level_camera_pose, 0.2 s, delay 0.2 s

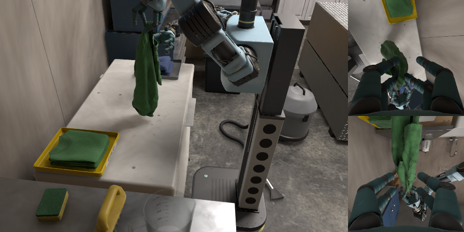R -61 483 1212, -29 0 -96, 96 1 -29, 45, tips 18 -31 131, 19 31 131, -19 31 131, -19 -31 131. L -109 343 1045, -42 91 5, -83 -40 39, 31, tips 19 28 131, 19 -19 131, -19 -13 132, -19 1 125. Base. Camera 764, 1 59 81, 100 -1 0
R485621553471500404596501471045t500500500i500500500m500500500r500500500 L473586511458591505417460539031t500500500i500500500m500500500r500500500 B500500500

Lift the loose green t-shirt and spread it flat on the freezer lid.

Rr500499500 L473586511458591506427463558032i500500499m500514494r500494496
